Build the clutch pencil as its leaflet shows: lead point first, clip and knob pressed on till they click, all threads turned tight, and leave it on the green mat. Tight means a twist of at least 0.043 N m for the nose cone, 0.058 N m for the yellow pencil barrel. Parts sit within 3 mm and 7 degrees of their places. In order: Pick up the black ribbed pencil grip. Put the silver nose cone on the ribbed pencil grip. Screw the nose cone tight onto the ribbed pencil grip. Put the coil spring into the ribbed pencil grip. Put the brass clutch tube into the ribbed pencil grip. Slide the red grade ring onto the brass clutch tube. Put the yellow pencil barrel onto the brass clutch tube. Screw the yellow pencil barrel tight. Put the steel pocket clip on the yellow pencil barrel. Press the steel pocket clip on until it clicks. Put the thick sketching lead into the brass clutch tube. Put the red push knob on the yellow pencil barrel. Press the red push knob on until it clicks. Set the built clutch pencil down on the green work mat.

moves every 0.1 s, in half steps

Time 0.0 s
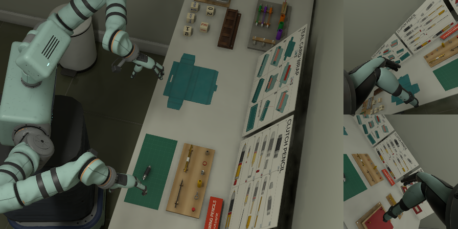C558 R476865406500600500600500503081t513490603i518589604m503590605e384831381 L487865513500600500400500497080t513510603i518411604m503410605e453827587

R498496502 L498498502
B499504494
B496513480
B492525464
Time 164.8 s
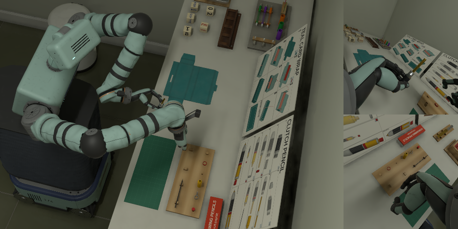C558 R525917484520580557507556418015t514520590i514559592m506537562e447860444 L498916517575526440437500422010t512473605i518450605m503450605e479857567

R533508480453440474500
R531508479454438476500
R531510479458436481500
R533512478463434486500
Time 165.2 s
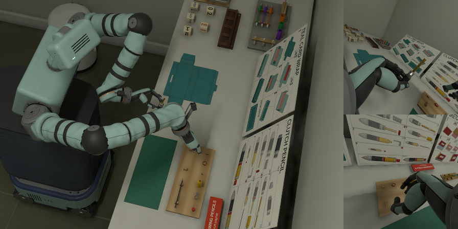C558 R532920478512593535554524419015t514520590i514559592m506537562e448859447 L498916517575526439437500422010t512473605i518450605m503450605e479857567

R535514476467430488500
R535514476469428492500
R533516478470428494500
R528524481474434495500
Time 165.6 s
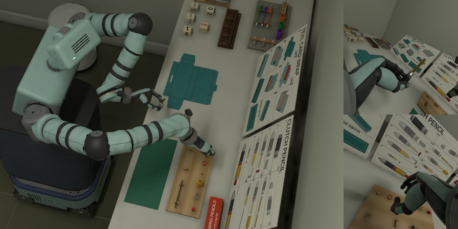C558 R539923472503598518587506451015t514520590i514559592m506537562e450864445 L498916517575526439437500422010t512473605i518450605m503450605e479857567

R522534482478444495500
R513544489486466496500
R504548498496488498500
R498536502500496500500
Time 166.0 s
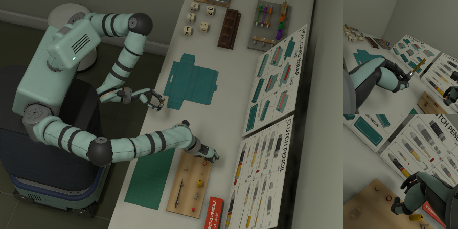C558 R543933469502600508597500476015t514520590i514559592m506537562e452871443 L498916517575526439437500422010t512473605i518450605m503450605e479857567

R496520502
R498508504
hold
R498498502
hold
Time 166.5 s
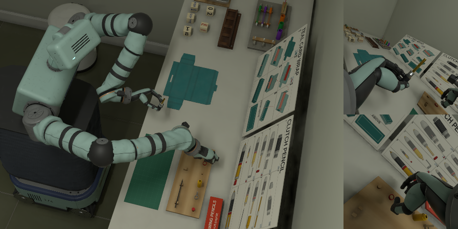C558 R543935470502600508597501477015t514520590i514559592m506537562e452872443 L498916517575526439437500422010t512473605i518450605m503450605e478857567

hold
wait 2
R498502502
R498510502
R500522502500502498500
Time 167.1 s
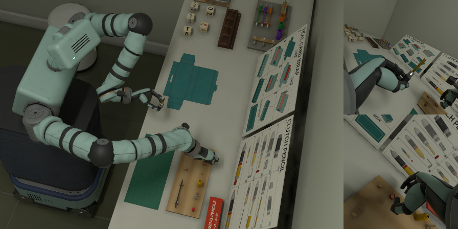C558 R543937469501600509597501476015t514520590i514559592m506537562e453873443 L498916517575526439437500422010t512473605i518450605m503450605e478857567

R502530502
R500528502
R498524504
R498518504
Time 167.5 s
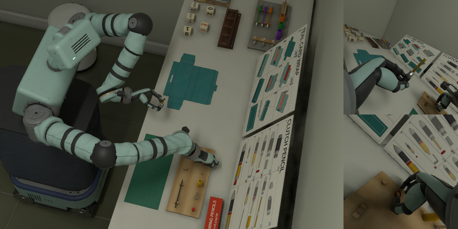C558 R544944470502600509597500476015t514520590i514559592m506537562e454877443 L498916517575526439437500422010t512473605i518450605m503450605e479857567

R498512504498500500500
hold
Ri499500500
hold
hold
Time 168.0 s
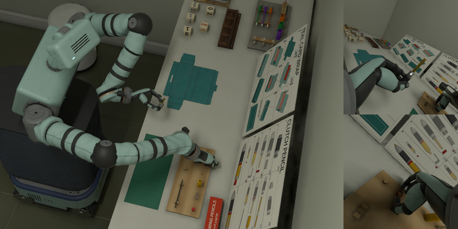C558 R544945470503600508597499476015t514520590i514559591m506537562e454877444 L498916517575526439437500422010t512473605i518450605m503450605e479857567

R498502502t501502501i500498501
Rt501504501i500496501
hold
Rt501504500i501495500
Ri501495500
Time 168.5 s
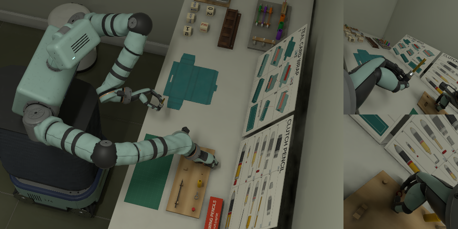C558 R544945470503600508597499476012t514523591i514556592m506537562e455877444 L498916517575526439437500422010t512473605i518450605m503450605e479857567

Ri501495500
Rt500498500i500495500
Ri500495500
hold
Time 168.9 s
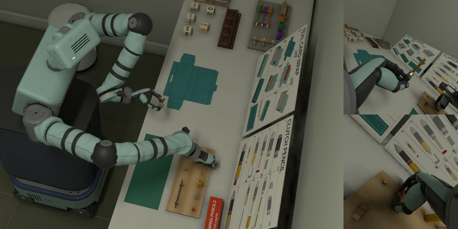C558 R544945470503600508597499476009t514522590i515551591m506537562e455877444 L498916517575526439437500422010t512473605i518450605m503450605e479857568

Ri501496501
Ri501496501
Ri501495501
Ri500495500
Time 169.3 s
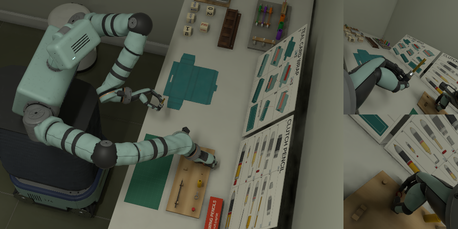C558 R544945470503600508597499476009t514521590i516548592m506537562e455877444 L498916517575526439437500422010t512473605i518450605m503450605e479857567

Ri500495500
Rt500501500i500499499
Rt500504499i500498498m500500499
Ri500497498m500500497
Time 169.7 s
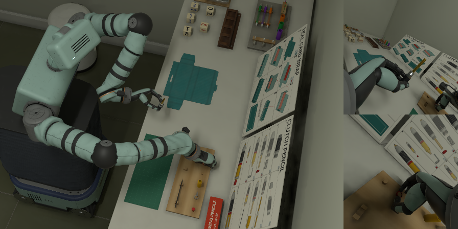C558 R544945470503600508597499476008t514522590i515547591m506537562e455877444 L498916517575526439437500422010t512473605i518450605m503450605e479857567

hold
Rm500500497
Rm500500497
hold
hold
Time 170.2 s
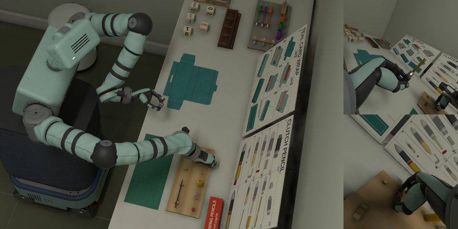C558 R544945470503600508597499476006t514524590i515548591m506537557e455877444 L498916517575526439437500422010t512473605i518450605m503450605e479857567

R496498500i501496499m500500498
R494490499t500501500
R494480499
R494470503
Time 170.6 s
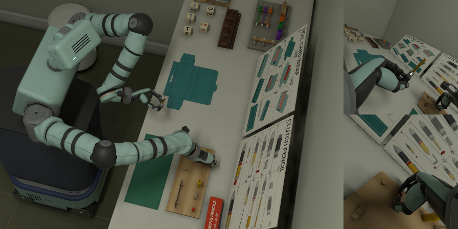C558 R543943469502600508597500476006t514524591i516547592m506537555e454876443 L498916517575526439437500422010t512473605i518450605m503450605e479857568

R486458512498500500500t500500499m500500501
R479450524496500502500i500497498
R465440542492500503500
R451430557487498505500e489436529
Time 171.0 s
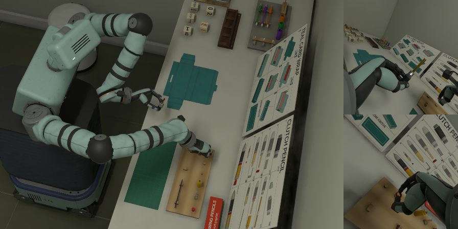C558 R538931476501600504597500476007t514523590i515547592m506537556e451868444 L498916517575526440437500422010t512473605i518450605m503450605e478857567

R442420566m500500501e483432528
R437414573496500504500e477438523
R435414573 Lm501509496
R435414573
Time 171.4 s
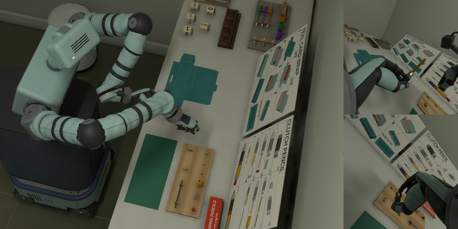C558 R524914491500600500597500476007t514523590i515547592m506537557e445853449 L498916517575526440437500422010t512473605i518450605m503450605e478857567

R437414571505500509500
R437416571512500518500
R442426566517500526500
R449440558519500528500
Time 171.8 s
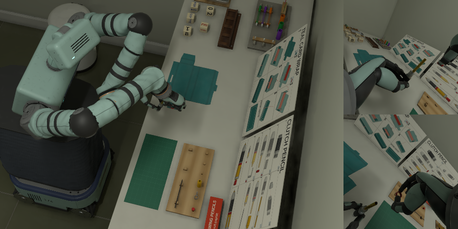C558 R512899504489599507596512476007t514523590i515547592m506537557e440844453 L498916517575526439437500422010t512473605i518450605m503450605e479857567

R454466551514500520500
R459494541507500509500
R473508525
R486510512
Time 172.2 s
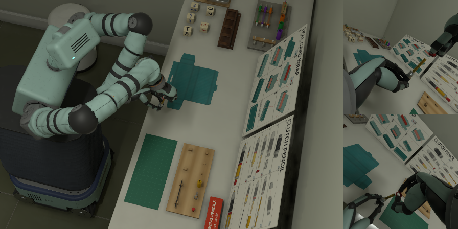C558 R504896512481597514595522477007t514523590i515547592m506537557e440842455 L498916517575526439437500422010t512473605i518450605m503450605e479857567

R495506505
R498502502
hold
hold
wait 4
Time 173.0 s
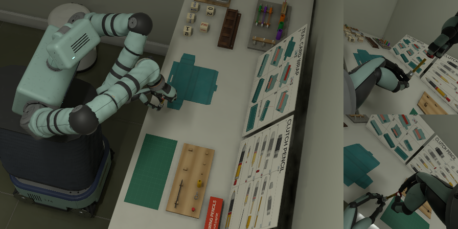C558 R503897513481597514595522477007t514523590i515547592m506537557e440843455 L498916517575526439437500422010t512473605i518450605m503450605e479857567

R502498502500500502500
R506500503498498504500
R504504502
R500504502
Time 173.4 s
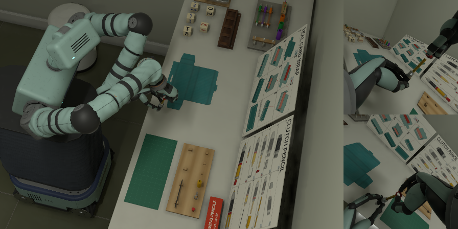C558 R504898513479597513595524478007t514523590i515547592m506537557e441843456 L498916517575526439437500422010t512473605i518450605m503450605e479857567

R498502502
hold
hold
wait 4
R498500502500500502500
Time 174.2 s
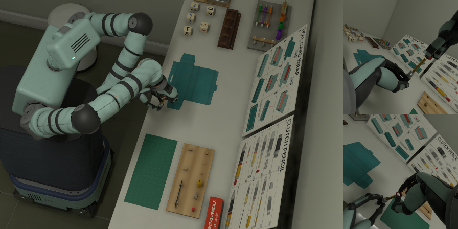C558 R504899513479597513595524478007t514523590i515547592m506537557e441843456 L498916517575526439437500422010t512473605i518450605m503450605e479857567

R498506504
R495514505
R493520505
R491522505
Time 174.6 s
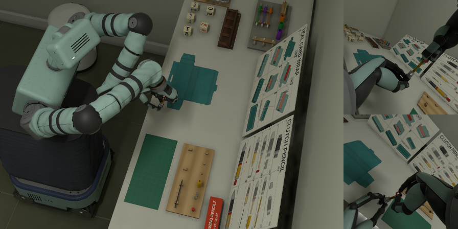C558 R504902514478597513594524478007t514523590i515547592m506537557e442844457 L498916517575526439437500422010t512473605i518450605m503450605e479857567

R489524505
R491522505
R491520505
R494516503 Lt503479492
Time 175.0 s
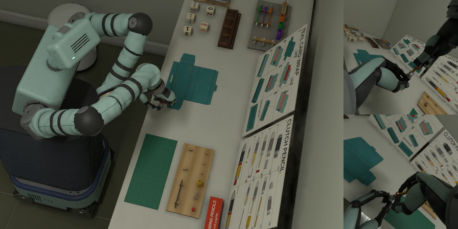C558 R502908515478597513594524478007t514523590i515547592m506537557e444846456 L498916517575526439437500422010t512473605i518450605m503450605e479857567

R496508502
R498502502
hold
hold
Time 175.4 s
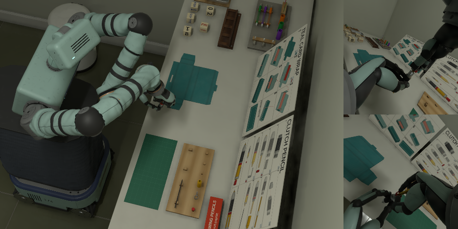C558 R502909515478597513594525478007t514523590i515547592m506537557e444846456 L498916517575526439437500422010t513473605i518450605m503450605e479857567

hold
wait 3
R496498502496500498500
R496500504494500497500
R496504504
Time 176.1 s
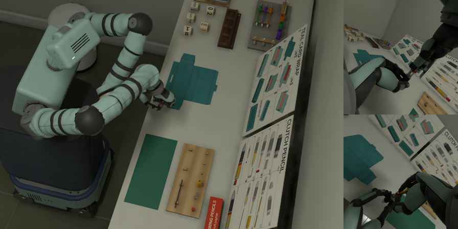C558 R502910515479597510595523477007t514523590i515547592m506537557e444846457 L498916517575526439437500422010t513473605i518450605m503450605e479857567

R496506504
R496506502
R496504502
hold
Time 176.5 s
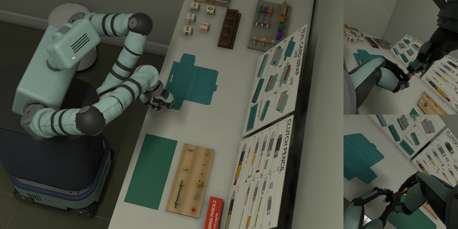C558 R501911515479597510595523477007t514523590i515547592m506537557e444846457 L498916517575526439437500422010t513473605i518450605m503451605e479857567

R498498502
hold
hold
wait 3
Ri500499500
